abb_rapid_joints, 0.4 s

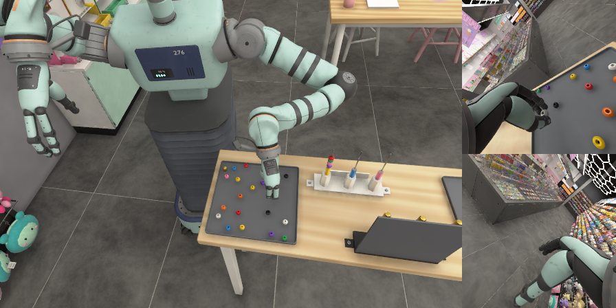R joints 138 56 -90 88 -111 98 -148, 527 -84 1251, 0 0 -100, 100 0 0, 81, tips 13 -10 103, 18 89 104, 3 90 105. L joints 29 67 -29 134 67 -106 107, 438 282 870, 0 0 -100, -97 -26 0, 10, tips 12 -27 105, 20 -49 106, 6 -50 106. Torso joints 217. Base. Camera 866 248 1592, -62 -9 -78, -3 100 -9
T_ROB_R: MoveAbsJ [138.4,56.2,-89.8,88.3,-111.4,98.2,-148.5], vmax, fine, tool0;
T_ROB_R: g_MoveTo 80.6;
T_ROB_R: Set_thumb [12.6,-10.3,103.3];
T_ROB_R: Set_index [17.8,89.0,104.3];
T_ROB_R: Set_middle [3.4,89.6,105.3];
T_ROB_L: MoveAbsJ [29.1,67.5,-29.2,133.7,66.5,-105.5,106.9], vmax, fine, tool0;
T_ROB_L: g_MoveTo 9.9;
T_ROB_L: Set_thumb [12.3,-27.0,104.6];
T_ROB_L: Set_index [20.4,-49.1,105.7];
T_ROB_L: Set_middle [5.8,-49.8,105.6];
Set_torso [216.5];
Set_base [0.0,0.0,0.0];

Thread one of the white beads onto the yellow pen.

T_ROB_L: MoveAbsJ [23.3,83.9,-13.3,129.9,79.3,-90.9,91.2], vmax, fine, tool0;
T_ROB_L: g_MoveTo 7.1;
T_ROB_L: Set_thumb [12.4,-28.6,104.6];
T_ROB_L: Set_index [20.1,-47.7,105.3];
T_ROB_L: Set_middle [5.8,-49.4,105.5];
